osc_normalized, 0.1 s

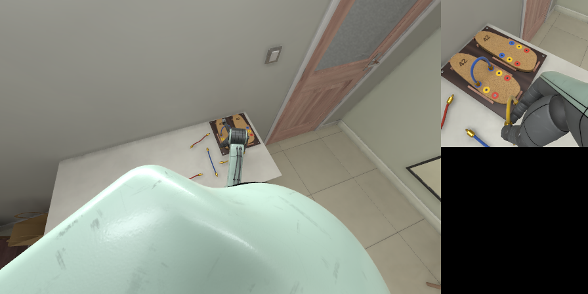R 414 324 975, -33 50 -80, 83 -25 -50, 0, tips 24 43 149, 22 70 151, 8 54 75, -14 52 67. Base. Head 43 60. Camera 79 45 1721, 37 34 -87, 68 -74 0

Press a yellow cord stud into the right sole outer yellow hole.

[0.078, 0.017, -0.002, 0.041, 0.001, -0.196, 1.00, -0.001, 0.013, -0.006, 0.004, -0.012, -0.006, 0.000, 0.000, 0.000, 0.000, 0.000, 0.000, 0.000, 0.000, 0.000, 0.000, 0.000]
